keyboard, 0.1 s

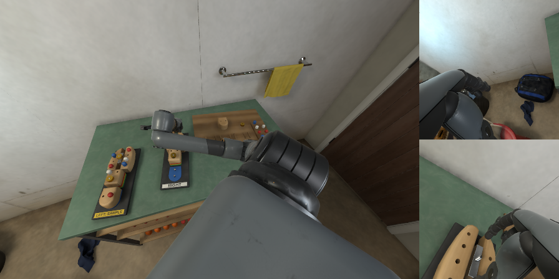R -178 537 480, 0 100 0, 5 0 100, 43, tips 18 5 123, 27 86 125, 6 43 74, -13 40 67. L -559 272 -204, 0 100 0, 79 0 -61, 96, tips 17 13 122, 29 -106 123, 6 -107 125, -18 -107 121. Base. Head -52 50. Camera 629, 0 77 64, 100 0 0

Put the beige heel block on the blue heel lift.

R> x1
